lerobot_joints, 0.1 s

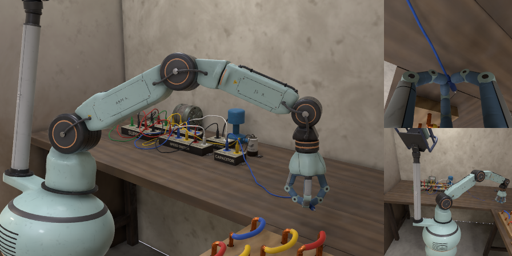R joints 66 49 57 7 66 21, 245 -617 50, -5 -9 -99, 3 -100 9, 6, tips 0 -10 130, 11 8 133, -10 -1 130. Torso joints 134. Base. Camera -758 -1103 560, 72 64 -26, 66 -75 -1
{"j1.pos": 65.9, "j2.pos": 49.1, "j3.pos": 56.8, "j4.pos": 6.6, "j5.pos": 65.6, "j6.pos": 21.0, "grip.pos": 5, "thumb_x.pos": 0.0, "thumb_y.pos": -10.1, "thumb_z.pos": 130.0, "index_x.pos": 10.7, "index_y.pos": 8.2, "index_z.pos": 132.6, "middle_x.pos": -9.9, "middle_y.pos": -0.9, "middle_z.pos": 130.3, "t1.pos": 133.8, "forward.pos": 0.0, "left.pos": 0.0, "turn_left.pos": 0.0}

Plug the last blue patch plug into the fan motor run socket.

{"j1.pos": 65.0, "j2.pos": 41.9, "j3.pos": 65.4, "j4.pos": 8.8, "j5.pos": 64.1, "j6.pos": 20.0, "grip.pos": 0, "thumb_x.pos": 0.0, "thumb_y.pos": -4.9, "thumb_z.pos": 126.6, "index_x.pos": -3.0, "index_y.pos": -1.7, "index_z.pos": 122.4, "middle_x.pos": 1.2, "middle_y.pos": -0.4, "middle_z.pos": 122.4, "t1.pos": 133.8, "forward.pos": -0.1, "left.pos": 0.0, "turn_left.pos": 0.0}
